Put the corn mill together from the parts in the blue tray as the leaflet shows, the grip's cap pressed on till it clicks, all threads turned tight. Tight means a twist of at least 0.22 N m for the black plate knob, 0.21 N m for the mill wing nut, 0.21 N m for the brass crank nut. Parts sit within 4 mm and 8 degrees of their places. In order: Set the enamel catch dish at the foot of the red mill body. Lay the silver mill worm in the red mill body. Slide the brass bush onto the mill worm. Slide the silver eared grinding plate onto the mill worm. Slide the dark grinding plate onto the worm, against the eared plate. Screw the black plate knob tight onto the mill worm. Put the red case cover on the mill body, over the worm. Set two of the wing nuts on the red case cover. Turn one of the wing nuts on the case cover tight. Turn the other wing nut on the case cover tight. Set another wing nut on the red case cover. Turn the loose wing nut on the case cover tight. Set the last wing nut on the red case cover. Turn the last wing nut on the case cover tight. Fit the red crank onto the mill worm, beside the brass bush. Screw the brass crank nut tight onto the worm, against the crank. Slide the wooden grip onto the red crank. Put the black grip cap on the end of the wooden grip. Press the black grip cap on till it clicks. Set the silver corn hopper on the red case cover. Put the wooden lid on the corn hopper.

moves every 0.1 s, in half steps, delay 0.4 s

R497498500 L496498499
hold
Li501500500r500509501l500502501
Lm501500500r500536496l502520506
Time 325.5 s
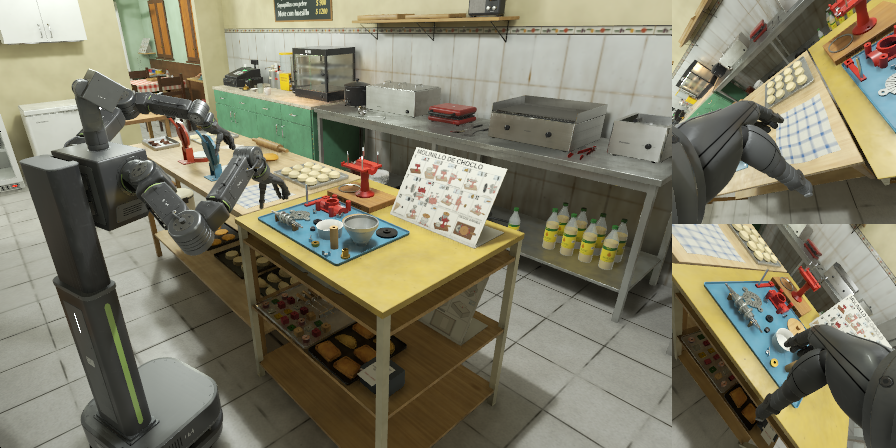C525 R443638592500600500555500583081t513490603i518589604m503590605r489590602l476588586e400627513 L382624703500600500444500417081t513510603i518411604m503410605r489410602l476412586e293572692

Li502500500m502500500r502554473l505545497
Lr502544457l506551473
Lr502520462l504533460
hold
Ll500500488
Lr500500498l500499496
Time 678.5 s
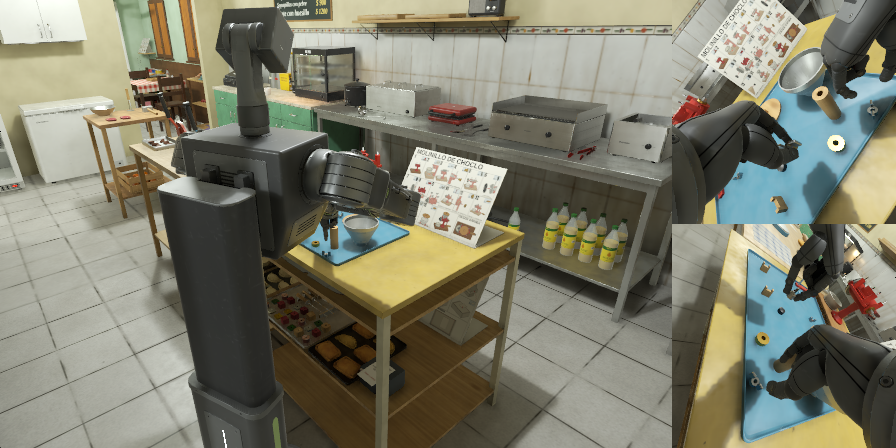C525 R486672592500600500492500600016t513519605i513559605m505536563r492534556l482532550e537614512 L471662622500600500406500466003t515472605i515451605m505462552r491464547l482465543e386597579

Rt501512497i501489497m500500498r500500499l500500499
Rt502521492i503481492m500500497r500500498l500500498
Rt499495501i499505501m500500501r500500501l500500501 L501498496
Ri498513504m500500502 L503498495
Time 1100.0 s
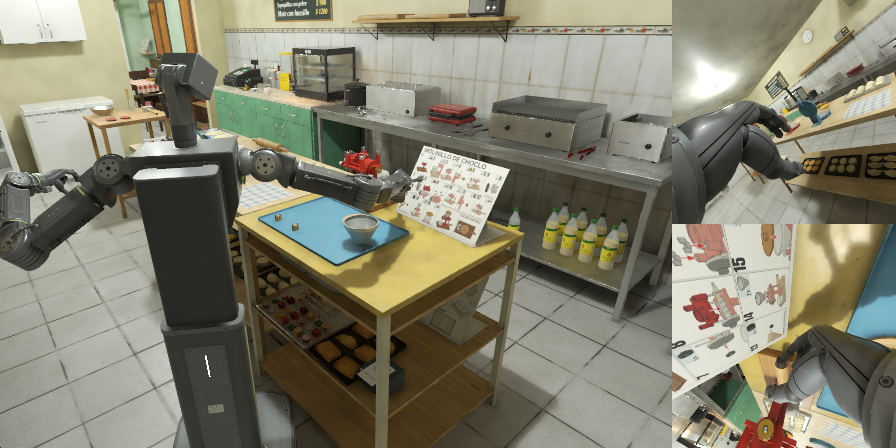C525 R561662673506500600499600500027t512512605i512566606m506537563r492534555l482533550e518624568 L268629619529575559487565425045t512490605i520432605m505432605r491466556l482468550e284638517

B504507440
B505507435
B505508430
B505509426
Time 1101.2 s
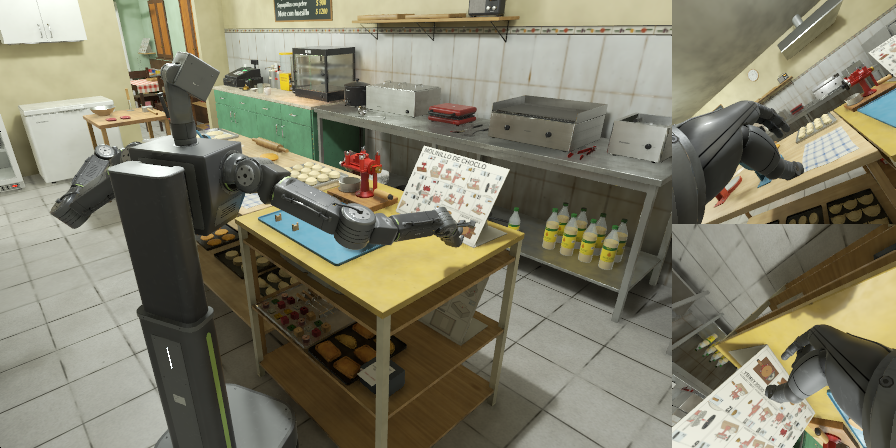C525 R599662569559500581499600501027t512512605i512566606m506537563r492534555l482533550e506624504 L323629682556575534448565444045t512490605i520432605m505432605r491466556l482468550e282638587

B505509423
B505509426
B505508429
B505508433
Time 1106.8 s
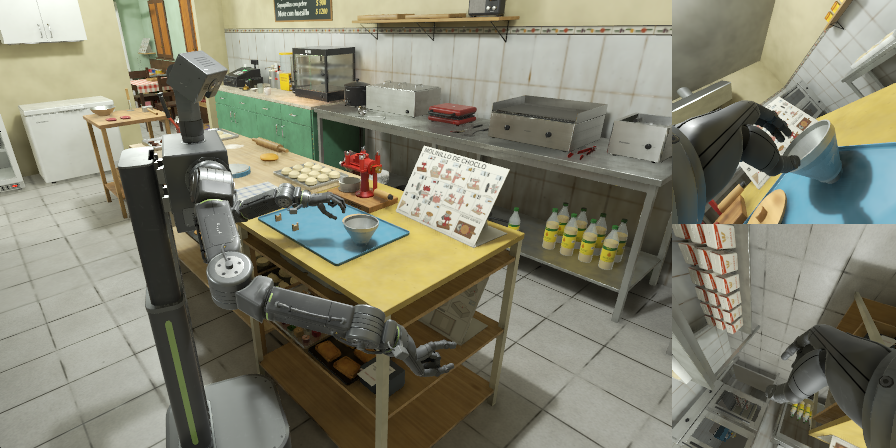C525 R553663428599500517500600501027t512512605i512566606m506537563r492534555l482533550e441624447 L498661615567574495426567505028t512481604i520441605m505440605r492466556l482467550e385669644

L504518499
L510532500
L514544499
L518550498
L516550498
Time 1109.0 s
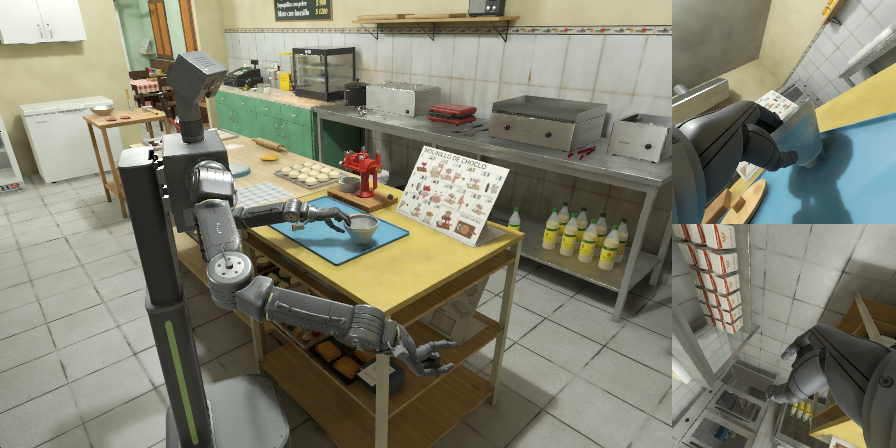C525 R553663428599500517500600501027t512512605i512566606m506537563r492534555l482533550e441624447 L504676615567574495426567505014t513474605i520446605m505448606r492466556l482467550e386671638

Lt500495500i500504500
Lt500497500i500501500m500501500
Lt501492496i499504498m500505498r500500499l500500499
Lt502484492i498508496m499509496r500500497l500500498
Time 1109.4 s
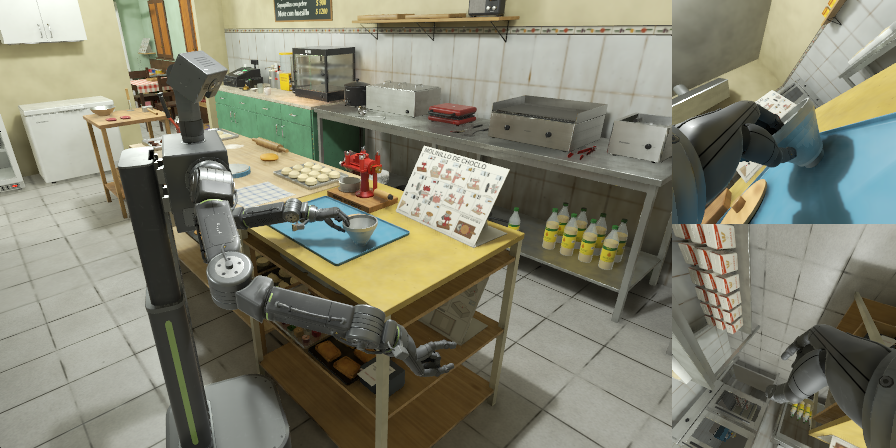C525 R553663428599500517500600501027t512512605i512566606m506537563r492534555l482533550e441624447 L504676615567574495426567505003t513468605i520452605m505452605r492466556l482467550e386671638

Lt503479489i498511495m499511495l501500498
Li498510496l501500498
Lt502481491r500500498l501499498
Lm499509495r500500498
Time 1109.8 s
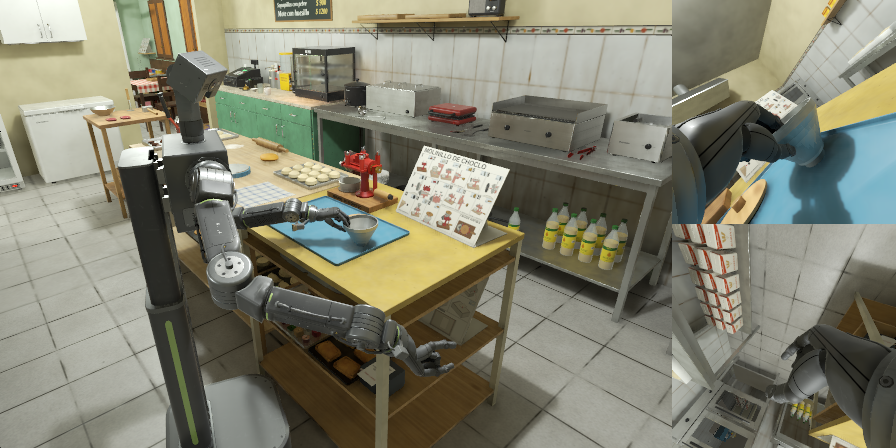C525 R553662428599500517500600501027t512512605i512566606m506537563r492534555l482533550e441624447 L504676615567574495426567505001t513466605i520452605m506452605r492466555l482467550e386671638

Lr500500498l500500498
L499492502
L499482502r500500498l500500498
L497468503
L496456501
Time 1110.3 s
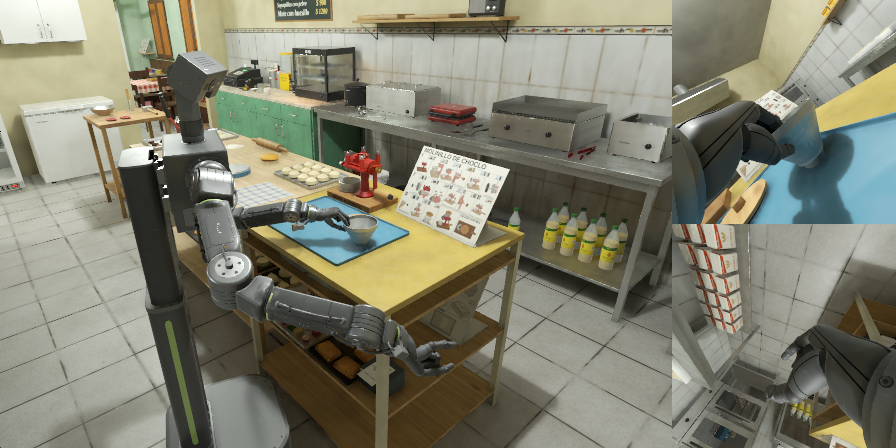C525 R553663428599500517500600501027t512512605i512566606m506537563r492534555l482533550e441624447 L504676615567574495426567505000t513464604i519453605m505453605r492466551l483466546e386671638

L496442501r500499498l500499498
L498432500
L498438500
L498454500
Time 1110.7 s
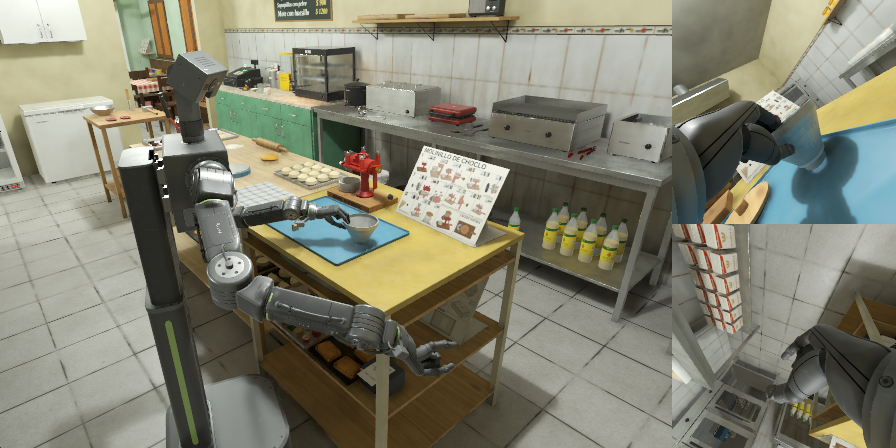C525 R553663428599500517500600501027t512512605i512566606m506537563r492534555l482533550e441624447 L504673615567574496426567505000t513465604i519453605m504453605r492466549l482466545e386671639

L496474501501500498500r499499499l500499500
L496486501
hold
hold
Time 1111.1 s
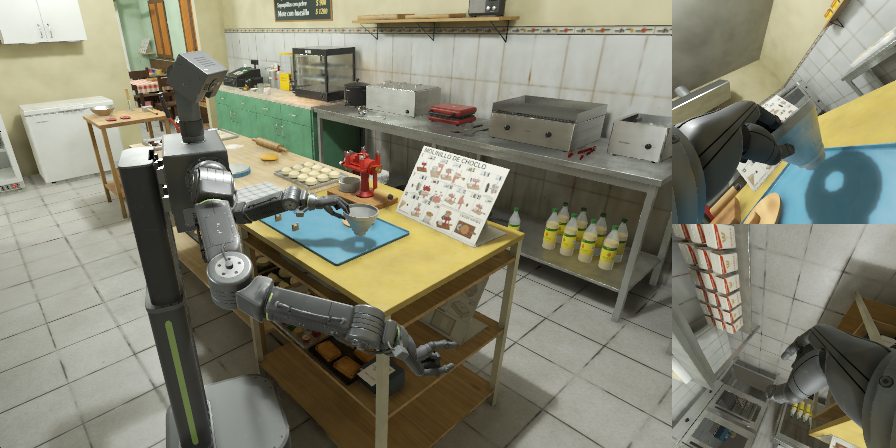C525 R553663428599500517500600501027t512512605i512566606m506537563r492534555l482533550e441624447 L504663615566575495426567505000t512465604i519453605m504453605r492465548l482465543e390669642

hold
L497490505
L499476511500498498500
L499454521500494498500
L501430531500492498500e531486525
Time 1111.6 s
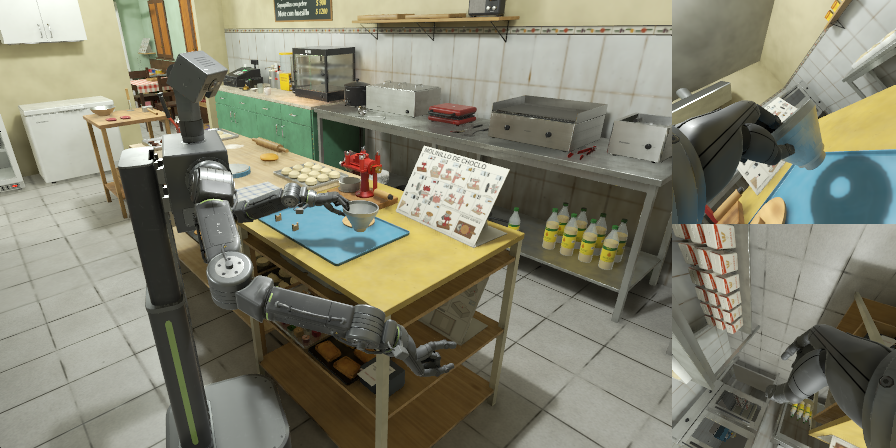C525 R553663428599500517500600501027t512512605i512566606m506537563r492534555l482533550e441624447 L504661615567574496426567505000t512465604i519453605m504453605r491464547l482465543e390669642

L502408541500490500500
L504392550500488498500
L505384561500484498500
L505384571500482498500
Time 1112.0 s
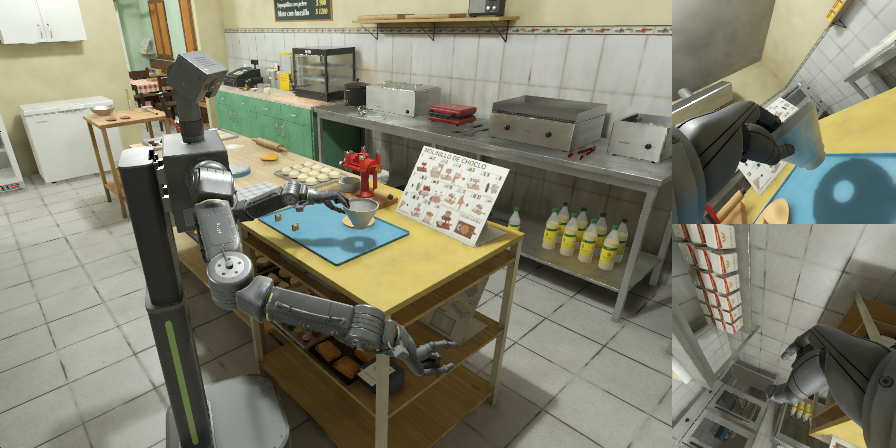C525 R553663428599500517500600501027t512512605i512566606m506537563r492534555l482533550e441624447 L504658616567574497426567504000t512465604i519453605m504453605r491464547l482465543e391669643

L506392581500478498500
L506404591501474498500t501482492m500510495r500499500
L509418603501472498500
L509428611501470498500
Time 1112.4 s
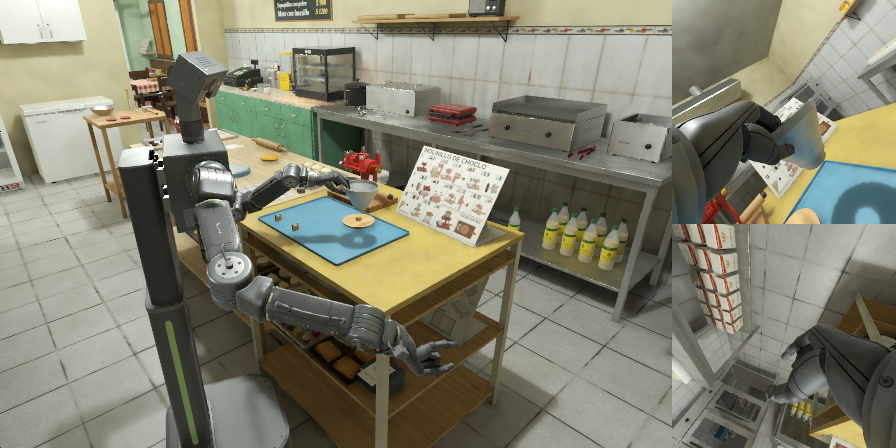C525 R553662428599500517500600501027t512512605i512566606m506537563r492534555l482533550e441624447 L505642624567574501426567499000t512465604i519453605m504453605r491464547l482465543e399665649

L511438619499468496500
L510442621499466496500
L512446623501466496500
L512448623501466496500
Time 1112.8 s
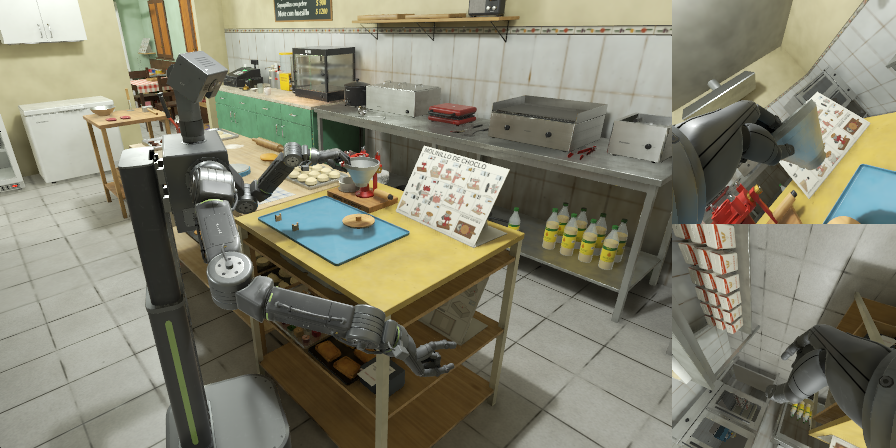C525 R553663428599500517500600501027t512512605i512566606m506537563r492534555l482533550e441624447 L507625639567573510427568489000t512465604i519454605m505453605r491464547l482464543e408659654

L512448623501466496500
L512448623501466498500
L512448623501466498500
L512452623501466498500t503481491e531450523
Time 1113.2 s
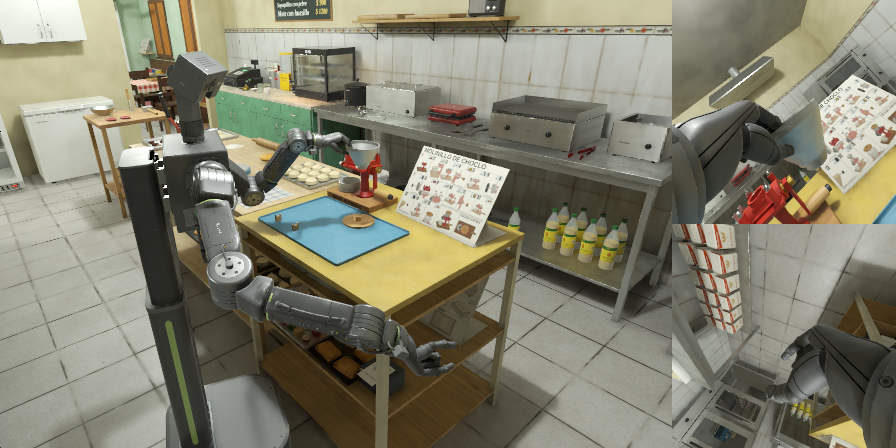C525 R553662428598500517500600501027t512512605i512566606m506537563r492534555l482533550e441624447 L509616659565573522431569476000t512465604i519454605m505453605r491464547l482464543e413653659

L512466625501466496500
L511490627501466496500
L511528619501468496500
L510560605501472498500
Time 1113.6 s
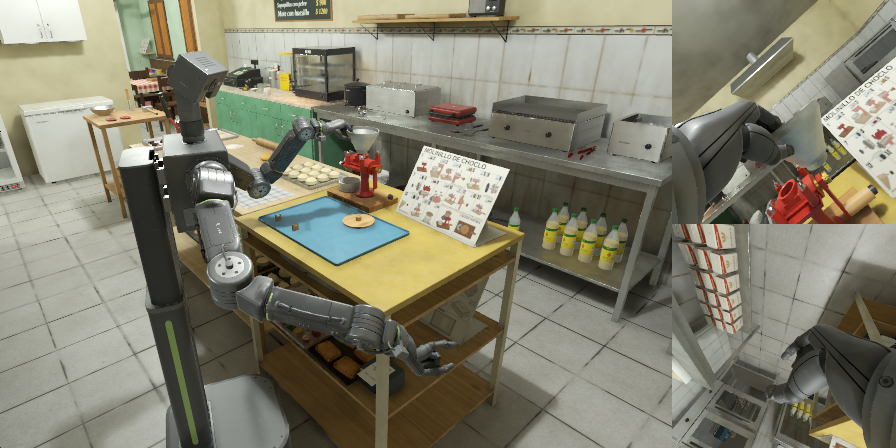C525 R553662428599500517500600501027t512512605i512566606m506537563r492534555l482533550e441624447 L512606682559572536439569462000t512465604i519454605m505453605r491464547l482464543e420644664

L509578584501476498500
L504580567502482500500
L503564547502486500500
L501546531
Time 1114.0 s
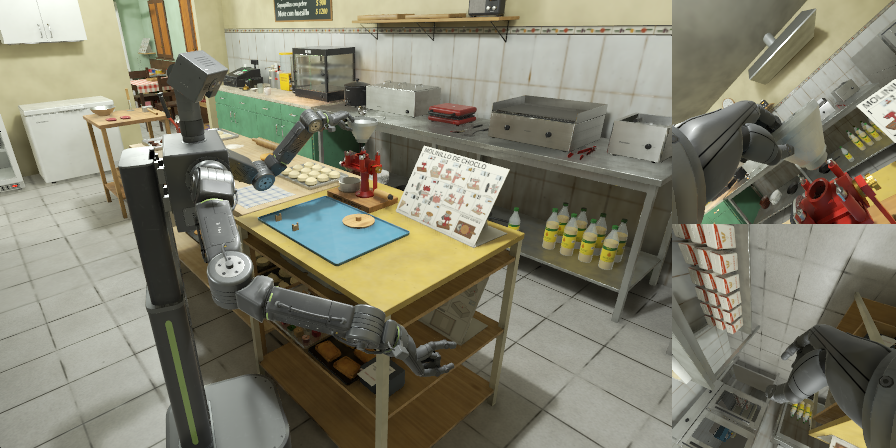C525 R553662428599500517500600501027t512512605i512566606m506537563r492534555l482533550e441624447 L514605701554571545447570452000t512465604i519454605m505453605r491464547l482464543e422640665

L499526515
L498512507501498498500
hold
hold
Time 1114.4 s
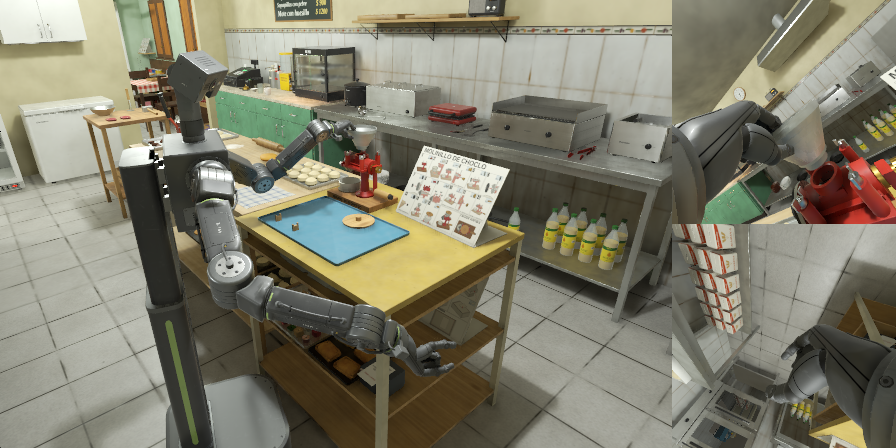C525 R553662428599500517500600501027t512512605i512566606m506537563r492534555l482533550e441624447 L516618714548571551453570446000t512465604i519454605m505453605r491464547l482464543e421643664

hold
E502500
E517500
E546500
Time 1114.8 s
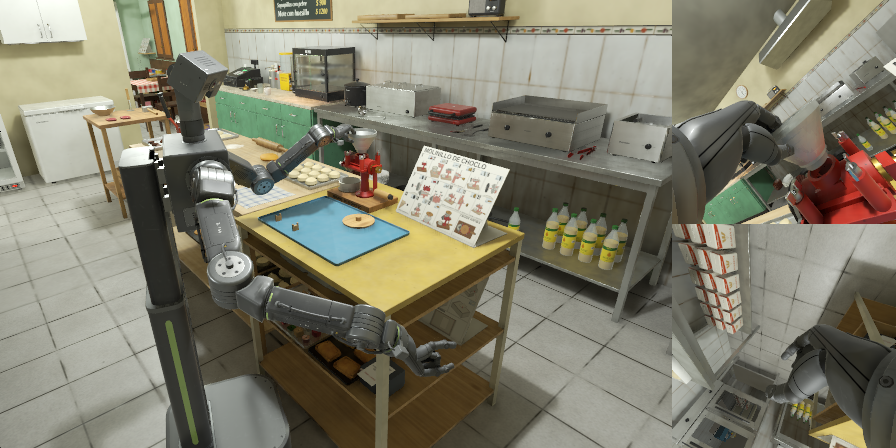C525 R553663428599500517500600501027t512512605i512566606m506537563r492534555l482533550e441624447 L516620715548571552454571446000t512465604i519454605m505453605r491464547l482464543e421644663

Lt503482492m499511494 E580500
E610500
E628500
E631500
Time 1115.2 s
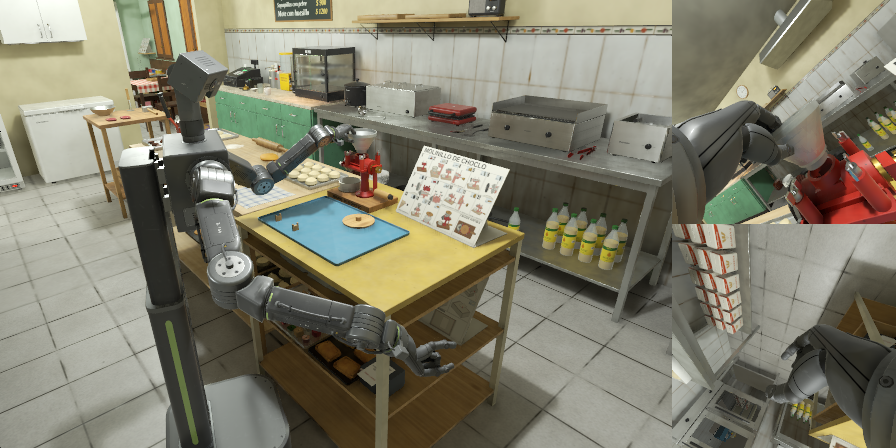C525 R553663428599500517500600501027t512512605i512566606m506537563r492534555l482533550e441624447 L516620715548571552455571446000t512465604i519454605m505453605r491464547l482464543e421644663

E618500
E591500
E555500
hold
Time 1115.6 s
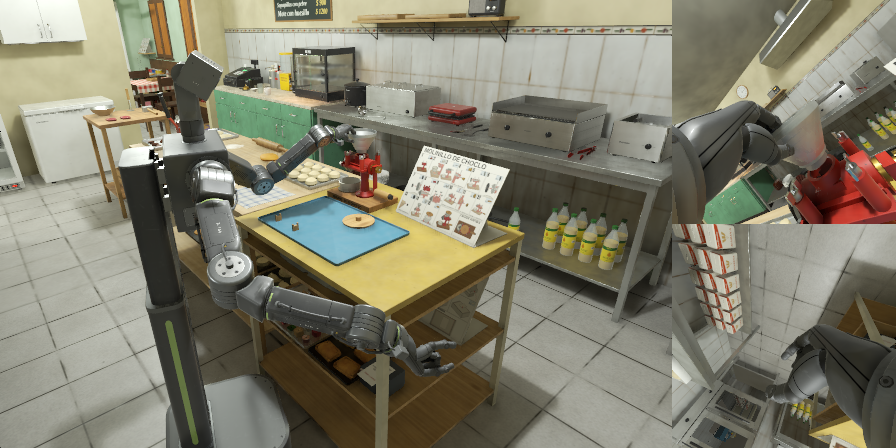C525 R553663428599500517500600501027t512512605i512566606m506537563r492534555l482533550e441624447 L516620715548571552455571446000t512465604i519454605m505453605r491464547l482464543e421644663

hold
hold
hold
hold
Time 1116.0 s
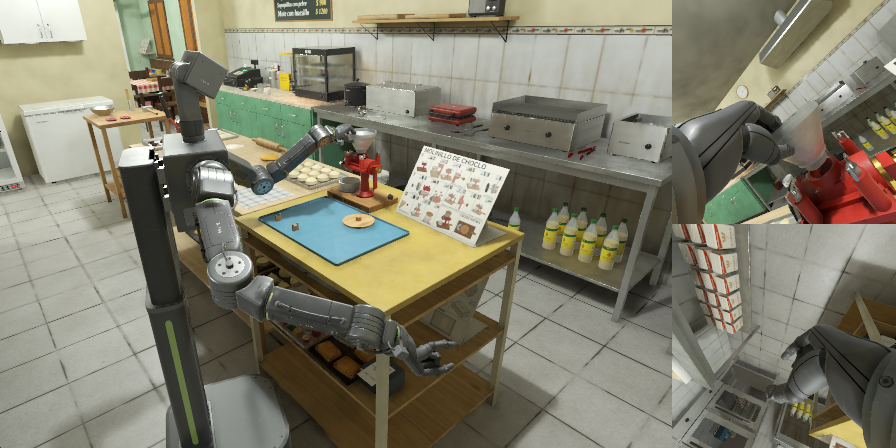C525 R553662428599500517500600501027t512512605i512566606m506537563r492534555l482533550e441624447 L516620715548571552455571446000t512465604i519454605m505453605r491464547l482464543e421644663

hold
L496498502500500500500
L498496503499500502500
L499496504496500505500
L500494507492500507500
L500494507490500507500
L501494508490500507500
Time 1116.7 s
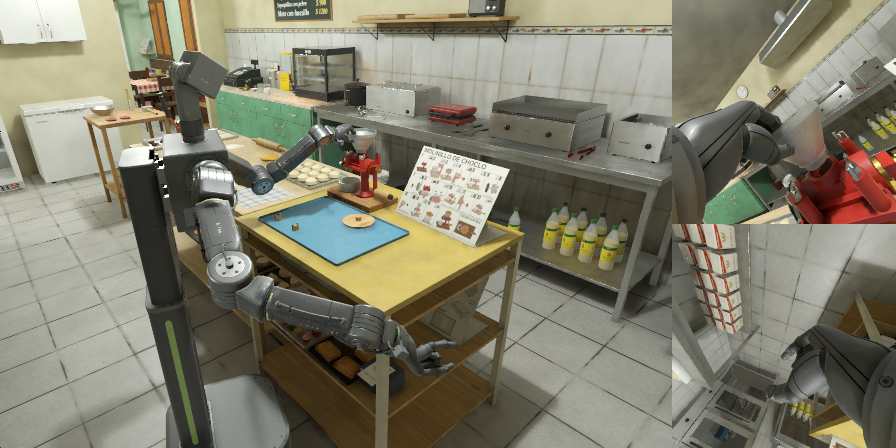C525 R553663428599500517500600501027t512512605i512566606m506537563r492534555l482533550e441624447 L516620715548571552454571446000t512465604i519454605m505453605r491464547l482464543e421644663

L501494508490500507500
L500500507492500507500
L498504503
L498510503
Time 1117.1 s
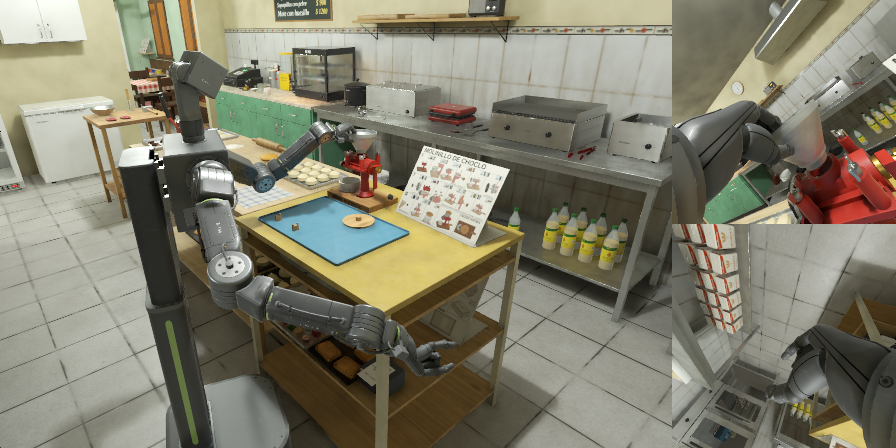C525 R553663428599500517500600501027t512512605i512566606m506537563r492534555l482533550e441624447 L516620716545575548452566442000t512465604i519454605m505453605r491464547l482464543e423641664

L498512503497500500500
L496514502498500499500
L496514499502500497500
L494512498506500495500t504482492i499508497m500512493
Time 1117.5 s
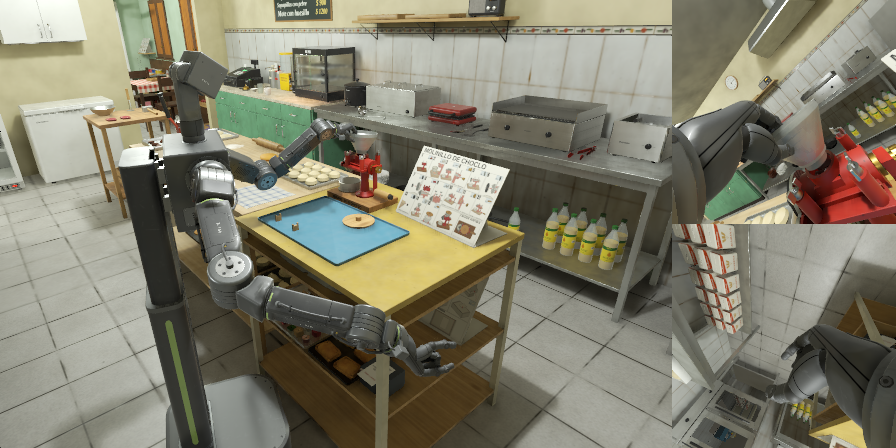C525 R553663428599500517500600501027t512512605i512566606m506537563r492534555l482533550e441624447 L517621717542578546450562440000t512465604i519454605m505453605r491464547l482464543e424639664

L492512497508500493500
L492514497509500492500
L491514495509500492500
L492514494509500492500
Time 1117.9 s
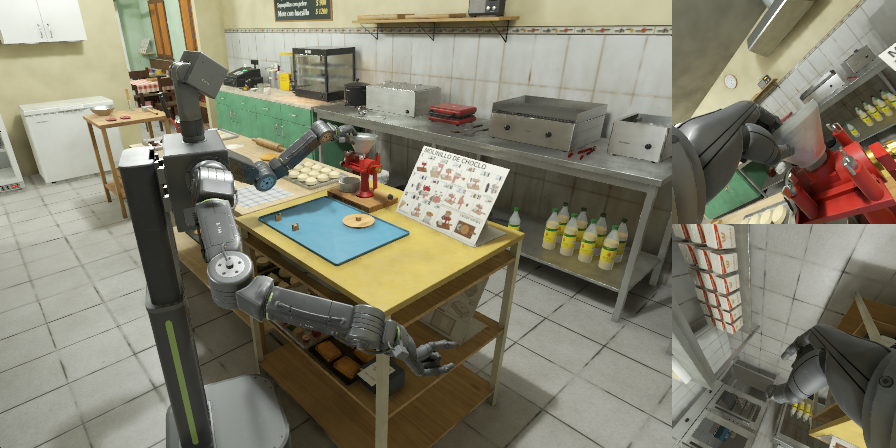C525 R553663428599500517500600501027t512512605i512566606m506537563r492534555l482533550e441624447 L517623717543578546450562440000t512465604i519454605m505453605r491464547l482464543e423640664

L491512495509500492500
L492512497507500490500
L492508497507500490500
hold
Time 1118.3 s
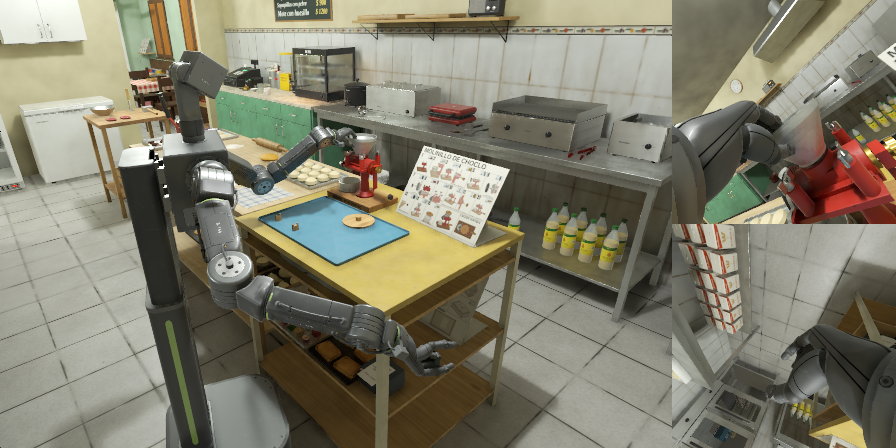C525 R553662428599500517500600501027t512512605i512566606m506537563r492534555l482533550e441624447 L516626716546573550453568444000t513465604i520454605m508454604r491464547l482464543e420645663

L496502499
hold
hold
hold
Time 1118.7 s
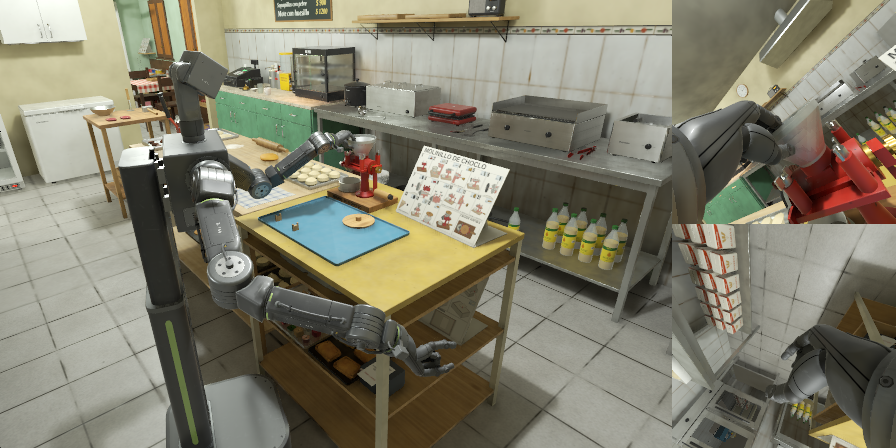C525 R553662428599500517500600501027t512512605i512566606m506537563r492534555l482533550e441624447 L515627716549569553456572446000t513465604i520454605m508454604r491464547l482464543e418647661

hold
Lt502489496i499505498m497508496
Lt500498500i500501500m499501500
Lt500501500i500499500m501499500
Lt500501500i500498500m501499500
Lt500502499i500498499m501498499
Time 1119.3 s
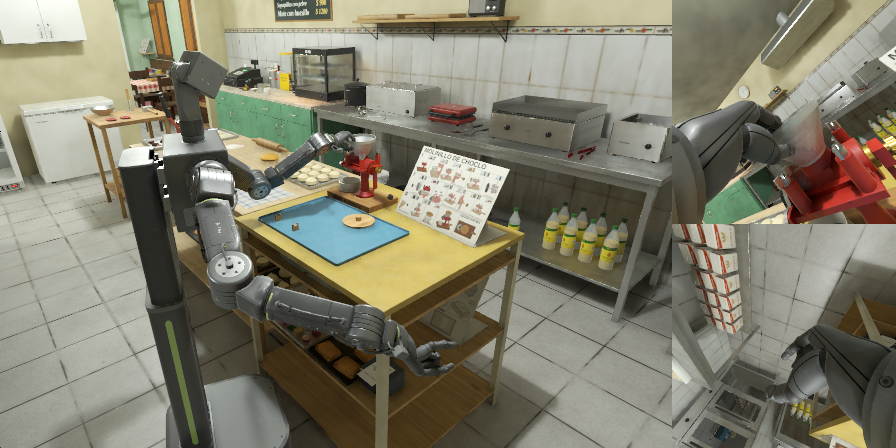C525 R553663428599500517500600501027t512512605i512566606m506537563r492534555l482533550e441624447 L515627716550569553456572447000t513465604i520454605m508454604r491464547l482464543e418648661

Lt500502500i500498500m500498500
Lt500508500i500492500m500493500r500501502l500501502
Lt500511500i500489500m500491500
Li500491500m498493500r500502505l501502504
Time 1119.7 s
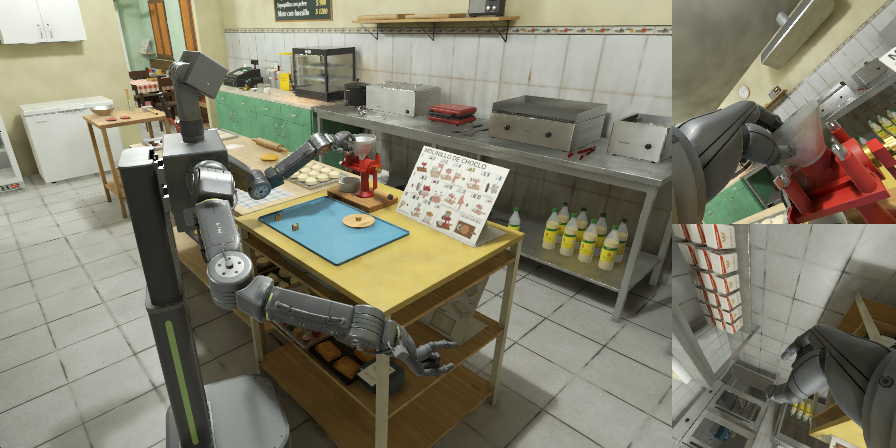C525 R553663428599500517500600501027t512512605i512566606m506537563r492534555l482533550e441624447 L515627716550569553456573447003t513467604i520452605m508452605r491464547l482464543e418648661

Lt500506500i500497500r500500504l500501502
Li500500501m498499501r500500503
Lr500500502l500500501
Lm499500500
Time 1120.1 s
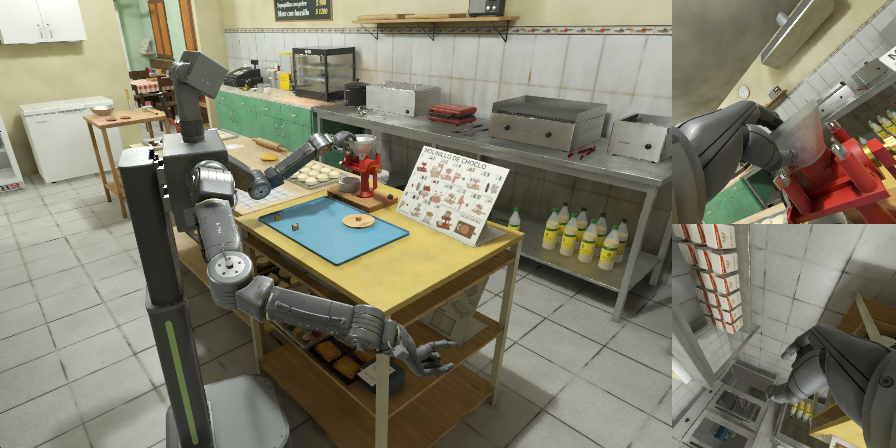C525 R553662428599500517500600501027t512512605i512566606m506537563r492534555l482533550e441624447 L515627716550569553456573447019t513475604i520443605m508444605r491465549l481465545e418648661

Lr500500502l500500502
hold
Lr500500501
Lr500501501l501500501
hold
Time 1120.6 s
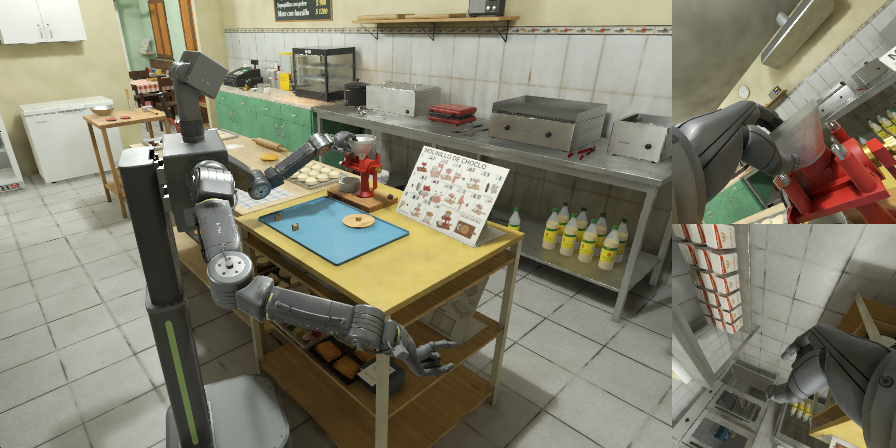C525 R553663428599500517500600501027t512512605i512566606m506537563r492534555l482533550e441624447 L515627716550569553456573447025t513480604i520442606m505442605r491465555l481466549e418648661

Le498496509
Le487482530
L497498500l500501501e474464553
Le465446569
Le464434573
Le466426570
Le472422562
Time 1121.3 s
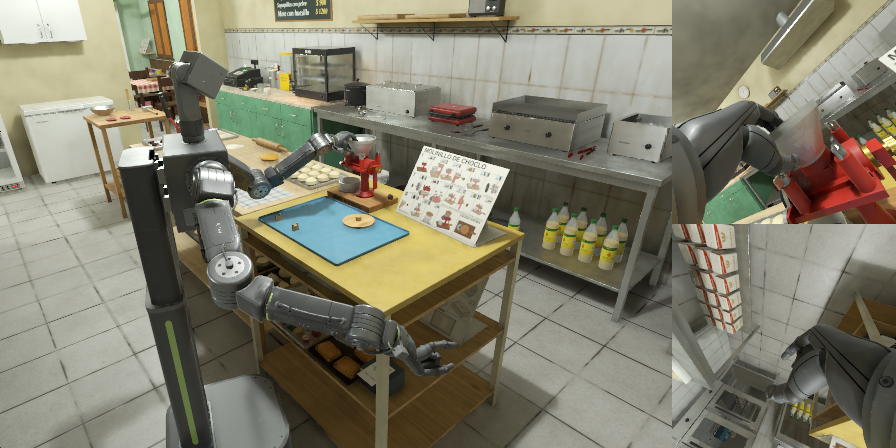C525 R553663428599500517500600501027t512512605i512566606m506537563r492534555l482533550e441624447 L516627716550569553456573447025t513480604i520442606m505442605r491466555l482467549e416646665

Le478420554
Le482420547
Le487420540
L495500504e493422532
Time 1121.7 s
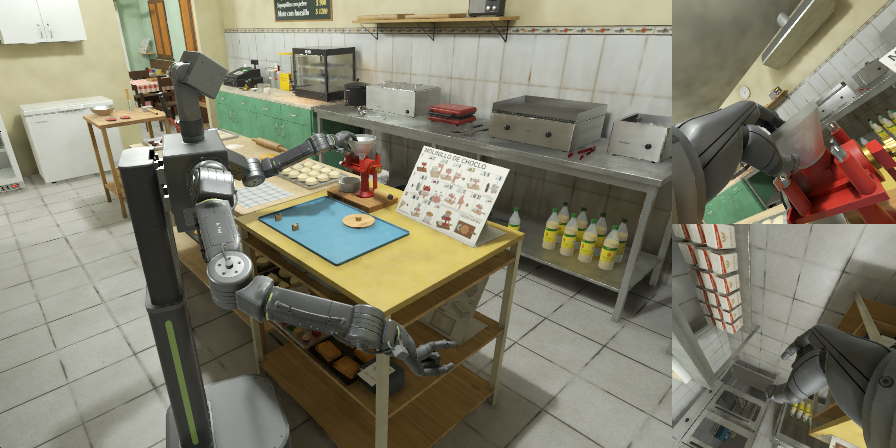C525 R553662428598500517500600501027t512512605i512566606m506537563r492534555l482533550e441624447 L516627715550568554457573447025t513480604i520442606m505442605r491466555l482467550e411638674

Le498424526
L495500504499500502500e499442517
Le501466508
L496500502
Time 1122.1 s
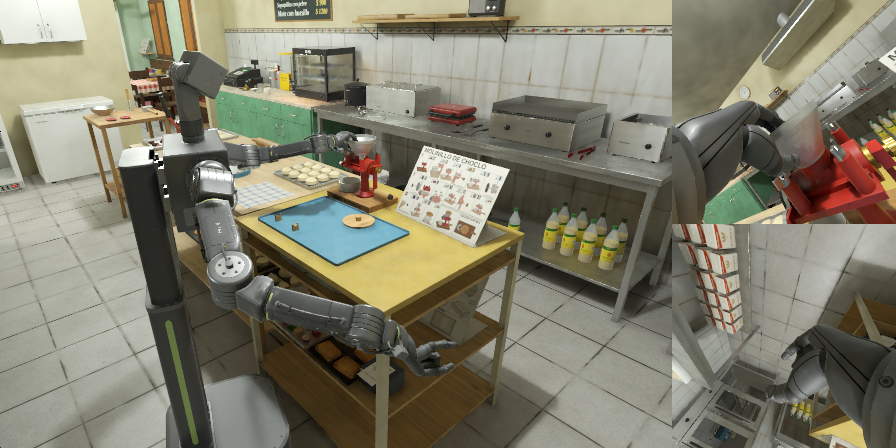C525 R553662428599500517500600501027t512512605i512566606m506537563r492534555l482533550e441624447 L516627715550568553457573447025t513480604i520442606m505442605r491466555l482467550e408624682

hold
hold
hold
L494488498
